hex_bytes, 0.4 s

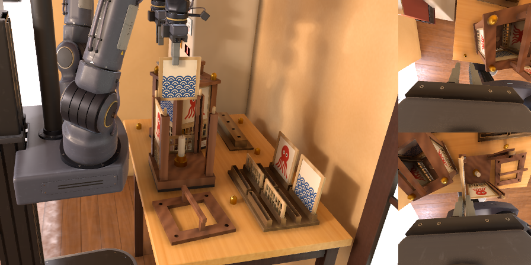R -53 376 1267, 0 100 0, 26 0 -97, 5. L -127 392 1573, 1 100 0, 33 0 -95, 20. Base. Camera 756, 3 44 90, 100 -6 0

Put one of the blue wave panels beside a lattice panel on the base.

805801AE87FE81F801FF1800800800800800800D07800800800
